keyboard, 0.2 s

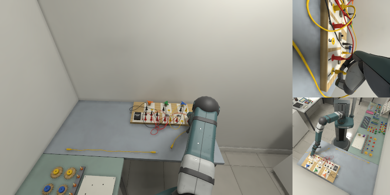R 393 828 733, 65 71 28, -34 -5 94, 1, tips 16 35 106, 18 56 108, 6 45 63. Base. Camera 873, 0 63 77, 100 0 0

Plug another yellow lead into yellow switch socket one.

> d1 f1 x1 thumb 1 1 -1 index 0 -1 -1
